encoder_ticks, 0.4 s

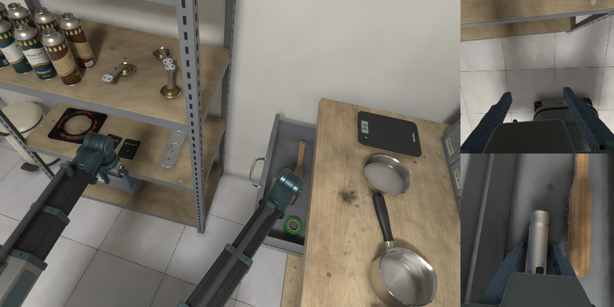R joints 21 137 137 10 -67 -23, 782 -410 726, 42 0 -91, 0 -100 0, 43. L joints 0 92 108 0 -90 0, 651 169 704, 0 0 -100, 0 -100 0, 80. Torso joints 454. Camera 223 -311 1653, 58 10 -81, 25 -97 6
2286,137,137,2159,1288,1787,43,2047,92,108,2048,1023,2049,80,454

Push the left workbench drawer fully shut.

2290,133,133,2173,1316,1778,43,2047,92,108,2047,1024,2049,80,454
